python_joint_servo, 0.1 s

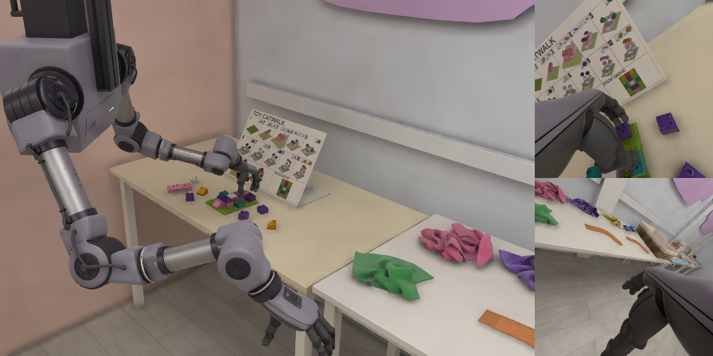R joints 23 23 87 24 -73 -1, 592 -425 195, 0 0 -100, 100 0 0, 96, tips 15 -12 123, 26 105 124, 5 106 125, -16 106 122, -40 102 103. L joints -13 32 91 -3 -59 70, 378 549 46, 1 0 -100, -56 -83 0, 49, tips 15 -15 124, 23 -79 125, 5 -79 125, -11 -41 63, -27 -38 57. Torso joints 528. Base. Camera 602 -1241 910, -8 91 -41, 100 9 1
right.servo_j([0.396, 0.408, 1.525, 0.412, -1.279, -0.019])
right.gripper.move(0.096)
right.move_thumb(0.015, -0.012, 0.123)
right.move_index(0.026, 0.105, 0.124)
right.move_middle(0.005, 0.106, 0.125)
right.move_ring(-0.016, 0.106, 0.122)
right.move_little(-0.040, 0.102, 0.103)
left.servo_j([-0.233, 0.561, 1.580, -0.056, -1.038, 1.224])
left.gripper.move(0.049)
left.move_thumb(0.015, -0.015, 0.124)
left.move_index(0.023, -0.079, 0.125)
left.move_middle(0.005, -0.079, 0.125)
left.move_ring(-0.011, -0.041, 0.063)
left.move_little(-0.027, -0.038, 0.057)
torso.move(0.528)
base.move(0.000, 0.000, 0.000)

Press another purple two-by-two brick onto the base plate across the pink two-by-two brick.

right.servo_j([0.396, 0.408, 1.524, 0.413, -1.279, -0.020])
left.servo_j([-0.187, 0.429, 1.613, -0.200, -1.203, 1.326])
left.gripper.move(0.050)
left.move_thumb(0.015, -0.014, 0.125)
left.move_index(0.023, -0.078, 0.125)
left.move_ring(-0.012, -0.041, 0.065)
left.move_little(-0.027, -0.038, 0.059)
